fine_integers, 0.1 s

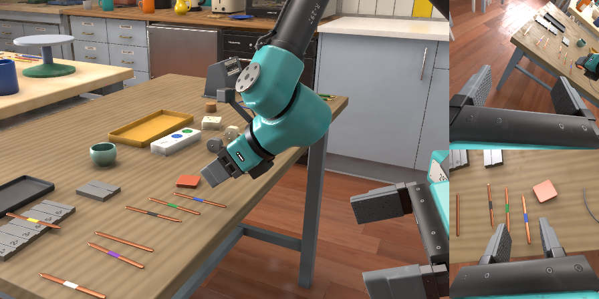R 649 -30 875, 65 -36 -67, -48 -88 0, 46. L 493 301 944, 91 -22 -36, -14 -96 25, 94. Camera 659 683 1214, -3 -92 -39, -100 3 1
64853,-3050,87458,26166,-6694,11580,4588,49281,30111,94405,23719,386,15802,9400

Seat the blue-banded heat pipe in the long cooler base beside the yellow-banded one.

64959,-3045,86754,26165,-6693,11566,4588,49285,30113,94404,23720,387,15802,9400
